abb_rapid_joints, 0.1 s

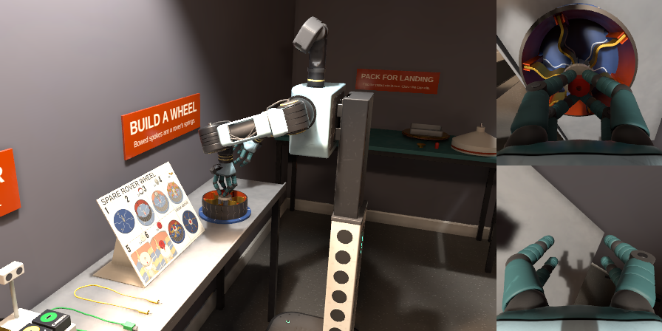R joints 35 76 -66 131 18 -63 123, 466 -292 166, 66 -10 -74, 44 -75 49, 69, tips 19 -43 131, 19 43 131, -19 43 131, -19 -43 131. L joints 72 14 -100 91 72 -76 -116, 410 -8 96, 1 0 -100, 96 -28 1, 7, tips 19 12 130, 19 -12 131, -19 -5 130, -19 7 131. Torso joints 796. Base. Camera -266 1591 762, 32 -90 -30, -94 -34 2
T_ROB_R: MoveAbsJ [35.2,76.1,-65.9,131.2,18.3,-62.7,123.1], vmax, fine, tool0;
T_ROB_R: g_MoveTo 69.4;
T_ROB_R: Set_thumb [18.6,-42.9,131.4];
T_ROB_R: Set_index [18.6,42.7,131.3];
T_ROB_R: Set_middle [-18.6,42.6,131.3];
T_ROB_R: Set_ring [-18.6,-42.7,131.2];
T_ROB_L: MoveAbsJ [72.4,14.4,-100.1,90.8,71.6,-76.3,-116.1], vmax, fine, tool0;
T_ROB_L: g_MoveTo 6.8;
T_ROB_L: Set_thumb [19.1,11.5,130.0];
T_ROB_L: Set_index [18.6,-11.5,130.8];
T_ROB_L: Set_middle [-18.6,-5.3,129.7];
T_ROB_L: Set_ring [-18.6,7.1,130.8];
Set_torso [796.4];
Set_base [0.0,0.0,0.0];

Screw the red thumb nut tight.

T_ROB_R: MoveAbsJ [35.3,76.0,-65.9,131.2,18.3,-62.8,123.0], vmax, fine, tool0;
T_ROB_R: g_MoveTo 69.8;
T_ROB_R: Set_thumb [18.6,-42.6,131.4];
T_ROB_R: Set_index [18.6,42.1,131.3];
T_ROB_R: Set_middle [-18.6,42.4,131.6];
T_ROB_R: Set_ring [-18.6,-42.5,131.4];
T_ROB_L: MoveAbsJ [74.8,14.1,-102.8,91.2,73.5,-74.5,-149.7], vmax, fine, tool0;
T_ROB_L: g_MoveTo 0.0;
T_ROB_L: Set_thumb [19.1,7.5,129.0];
T_ROB_L: Set_index [18.6,-4.5,127.8];
T_ROB_L: Set_middle [-18.6,-0.3,127.7];
T_ROB_L: Set_ring [-18.6,-0.9,127.8];
Set_base [0.0,0.2,0.0];
